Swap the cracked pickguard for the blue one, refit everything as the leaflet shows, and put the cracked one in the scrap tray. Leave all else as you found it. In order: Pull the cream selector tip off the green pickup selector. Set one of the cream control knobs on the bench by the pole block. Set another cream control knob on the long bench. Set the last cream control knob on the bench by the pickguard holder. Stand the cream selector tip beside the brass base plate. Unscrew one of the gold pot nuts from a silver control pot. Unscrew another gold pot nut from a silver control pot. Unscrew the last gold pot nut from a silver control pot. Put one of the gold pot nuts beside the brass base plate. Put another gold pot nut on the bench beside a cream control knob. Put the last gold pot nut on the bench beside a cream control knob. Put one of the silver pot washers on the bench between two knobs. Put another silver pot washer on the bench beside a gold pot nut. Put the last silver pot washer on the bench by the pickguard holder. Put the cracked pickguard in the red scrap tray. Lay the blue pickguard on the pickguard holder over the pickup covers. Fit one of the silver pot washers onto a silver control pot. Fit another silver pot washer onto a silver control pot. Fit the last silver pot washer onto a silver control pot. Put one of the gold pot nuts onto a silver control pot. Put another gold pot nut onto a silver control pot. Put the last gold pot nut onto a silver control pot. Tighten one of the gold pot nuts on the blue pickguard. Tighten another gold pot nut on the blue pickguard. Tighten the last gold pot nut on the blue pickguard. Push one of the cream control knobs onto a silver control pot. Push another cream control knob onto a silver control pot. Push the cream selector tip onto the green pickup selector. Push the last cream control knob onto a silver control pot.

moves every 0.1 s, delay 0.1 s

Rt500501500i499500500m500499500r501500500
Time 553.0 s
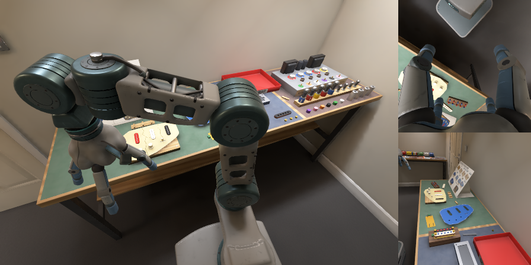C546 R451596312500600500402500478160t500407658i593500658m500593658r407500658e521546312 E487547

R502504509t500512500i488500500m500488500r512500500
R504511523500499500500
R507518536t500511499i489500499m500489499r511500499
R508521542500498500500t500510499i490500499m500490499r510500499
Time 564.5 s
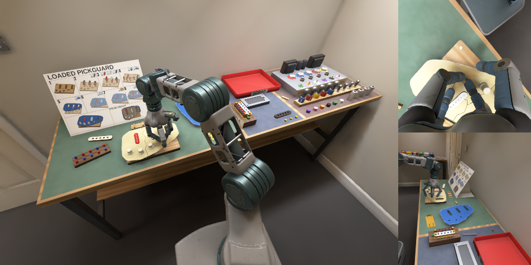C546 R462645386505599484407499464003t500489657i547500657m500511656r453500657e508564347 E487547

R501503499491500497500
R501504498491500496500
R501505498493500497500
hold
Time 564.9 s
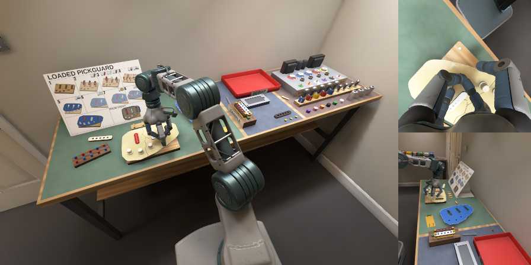C546 R463644386509597476407500464000t500494655i547500657m500504652r453500657e504566352 E487547

Rr499500502
hold
Rr498500503
hold
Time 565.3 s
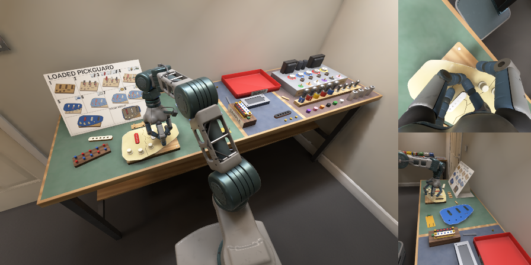C546 R462644386509597476407499464000t500492655i547500657m500504652r453500658e503566352 E487547

hold
R500501500500500500500r496500502
R500501500r495500501
Rr495500499
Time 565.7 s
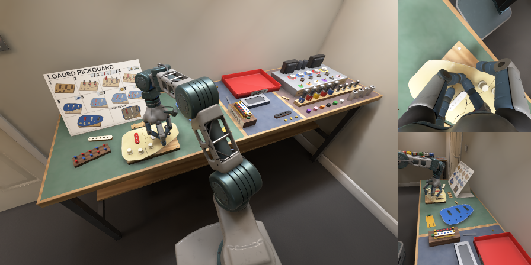C546 R462643386508597477407499464000t500492656i547500657m500504652r452500659e504566351 E487547

Rr498500497
Rr499500496
Rr499500500
R501504498498500499500r500500501
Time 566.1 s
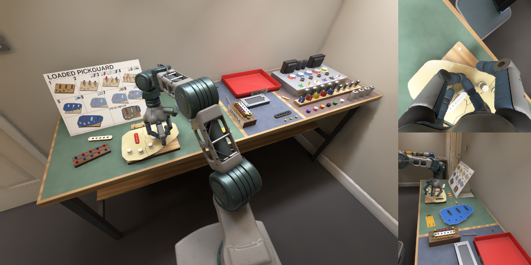C546 R463644386508597476407499464000t500492656i547500657m500504652r451500656e504566352 E487547

R502504497
R502502498501500500500
R502499498506500502500
R501496499510500504500
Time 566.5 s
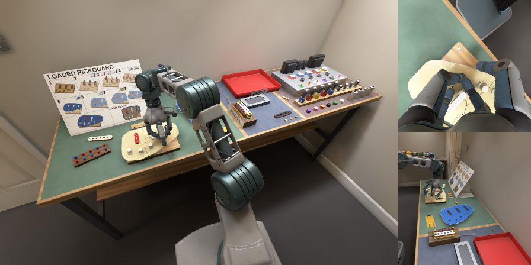C546 R463644385508598480407500464000t500492656i547500657m500504652r451500657e507565350 E487547

R501490499512500505500
R502483500508500503500
R508480504e512495494
R524486513502500500500e518497499
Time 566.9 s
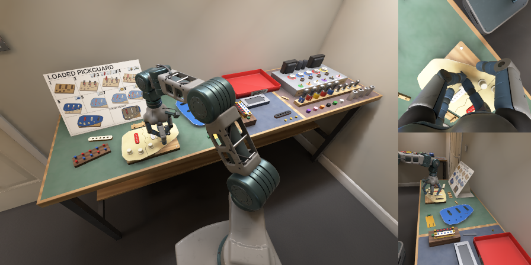C546 R464638386503600491407500464000t500492656i547500657m500504652r451500658e514562344 E487547

R540493520502500501500e528495499
R549498523503500502500e533495499
R549505524504500501500
R546515522504500501500
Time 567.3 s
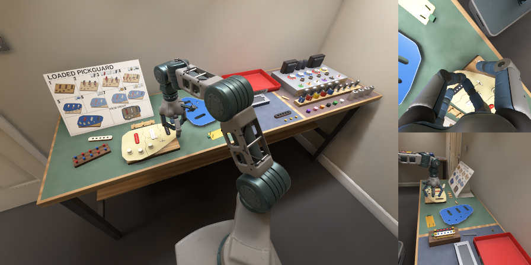C546 R483637396501600496407500464000t500492656i547500657m500504652r451500658e527560343 E487547

R538525518503500501500
R521533510503500501500
R507534502
R501526499
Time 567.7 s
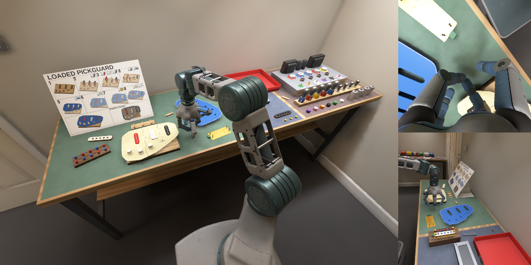C546 R494650401500600499407499464000t500492656i547500657m500504652r451500658e533562344 E487547

R500516500501500500500
R500507500
hold
hold
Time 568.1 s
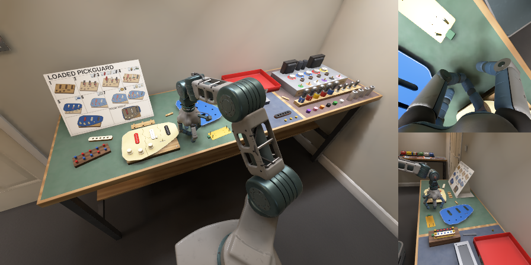C546 R494654401500600500407500464000t500491656i547500657m500504652r451500658e532563345 E487547

Rt500511493m500483487
Rt500501499m500497497
Rt500497500i502500500m500504500r498500500
Rt500495500i504500500m500506500r496500500
Rt500495500m500506500r495500500
Rt500497500m500503500
Ri504500500
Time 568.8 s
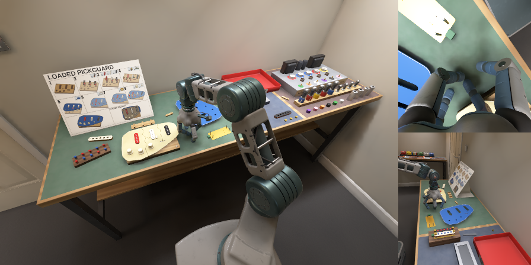C546 R494654401500600500407500464004t500486656i548500657m500509652r449500657e532563345 E487547

Ri505500500r497500500
R500499500t500501500i505500501r497500501
R500493500i504500501m500499501r496500501
R499484500500501500500t500498500i500500501m500502501r498500500
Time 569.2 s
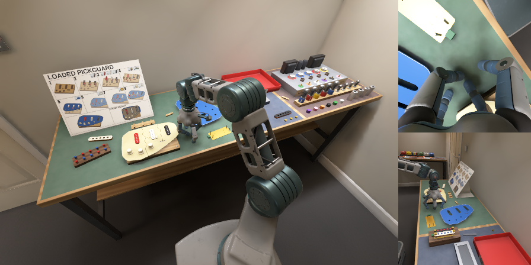C546 R494653401500600500407500464005t500486656i552500657m500510652r446500658e532562344 E487547

R498473499500503500500t500486501i495500500m500514504r504500500
R492468497500507500500i492500500m500516504r508500500
R476472489500513500500i490500500m500515504r510500500
R461480481499518500500i490500500r511500499
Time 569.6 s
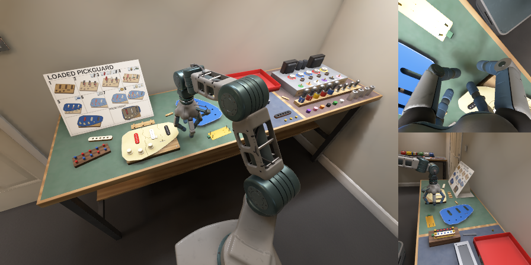C546 R489641399499600500403500475031t500473657i546500658m500523656r451500658e531559341 E487547

R453489476499521500500i489500500m500505501r511500499
R451497475499523499500t500499500i490500500r511500500e474504495
R450500475500524500500i490500500r511500500
R450501475500525500500i492500500r510500500
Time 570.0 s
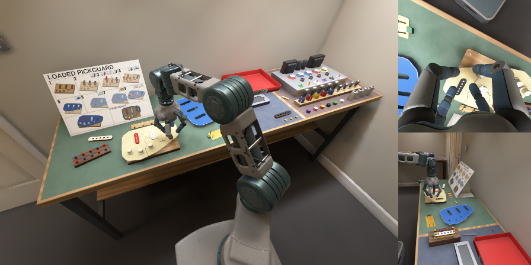C546 R468638388500600500400500508037t500472657i534500658m500528657r464500658e520559339 E487547

R450500475499525500500r508500500
R450500475499524500500
R451500475500523500500r502500500
R451500474500522500500
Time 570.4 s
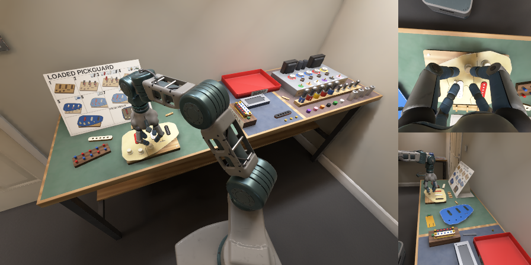C546 R447638377501600499410501543038t500471657i529500657m500528657r471500657e505562337 E487547

R453501476500519500500
R460504480500515500500
R476512488500509501500
R490517495500504501500
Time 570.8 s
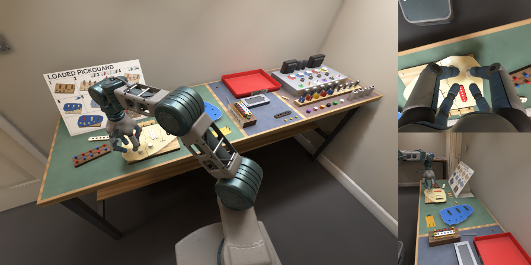C546 R430640369501600499422501563038t500471657i529500657m500528657r471500657e492565335 E487547

R499515499
R500511500
R501506500
hold
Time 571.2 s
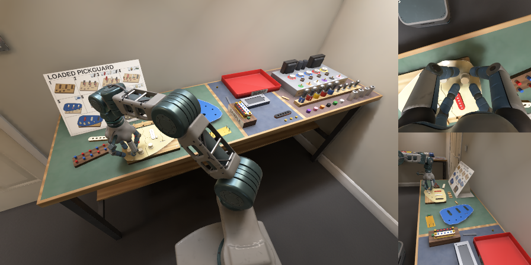C546 R429645369500600499423501564038t500471657i529500657m500528657r471500657e491566335 E487547

hold
R499498500t500502500i498500500m500498500r502500500
Rt500504500i495500500m500496500r505500500
Rt500504500
R500501500t500504500i495500500m500496500r505500500
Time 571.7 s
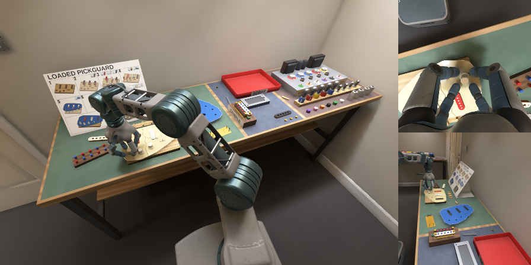C546 R429645369500600499423501563033t500474657i526500658m500526657r474500657e491566335 E487547

Rt500504500i495500500m500496500r505500500
R500501500t500504500i495500500m500496500r505500500
R500501500t500504500i495500500m500496500r505500500
Rt500504500i495500500m500496500r505500500e501504501
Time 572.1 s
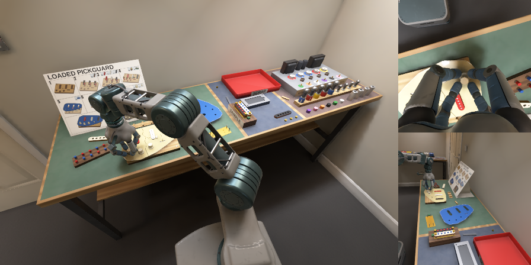C546 R429645369500600499423501563024t500479657i521500658m500522657r479500657e491566336 E487547

R500501500t500504500i495500500m500496500r505500500
Rt500505500i495500500m500496500r505500500
Rt500502500i499500499m500496500r500500499
Rt500499500i500500499m500495500r499500499
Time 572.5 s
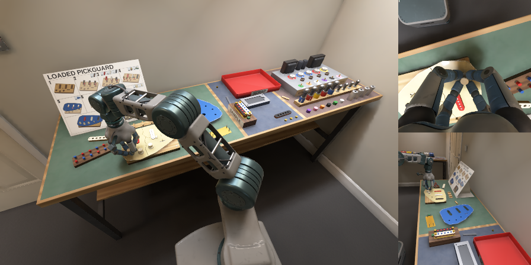C546 R429645369500600499423501563016t500482658i518500658m500517658r482500658e491567336 E487547

Rt500516491i475500485m500477487r525500485
Rt500531478i455500464m500458465r545500464
Rt500540467i446500444m500449444r554500444
Rm500450446
R500500500r552500445
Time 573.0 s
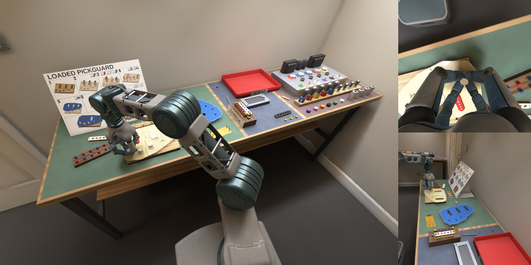C546 R429646369500600499423501563011t500484656i515500657m500514657r485500656e492567336 E487547

Rt500538469
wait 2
Rt500537473i477500483r522500483
Ri511500499r489500499
hold
R500500500i511500499r489500499
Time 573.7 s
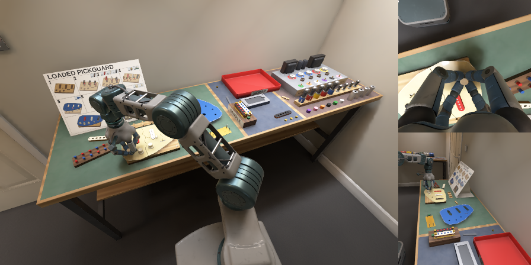C546 R429646369500600499423501563011t500484656i520500655m500514656r480500655e492567336 E487547

Ri511500498r487500500
Ri515500501r483500502
Ri518500502r480500503
hold
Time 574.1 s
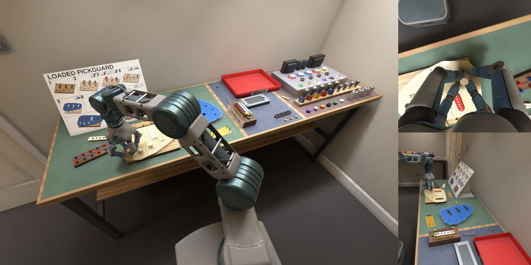C546 R429646369500600499423501563011t500484656i536500656m500514656r462500656e491567336 E487547

hold
hold
hold
Ri504500501r486500500
hold
